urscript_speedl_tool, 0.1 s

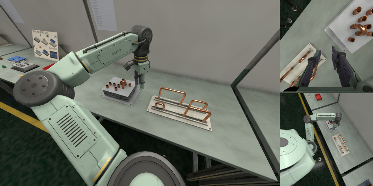R 2 341 426, -1 100 0, -43 0 90, 34. Base. Camera 491, 0 70 72, 100 0 0

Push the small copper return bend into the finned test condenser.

speedl(in_tool([-0.066, -0.089, 0.008, 0.02, -0.01, 0.75]), a=5)
rq_move(183)
set_base([0.000, 0.000, 0.00])
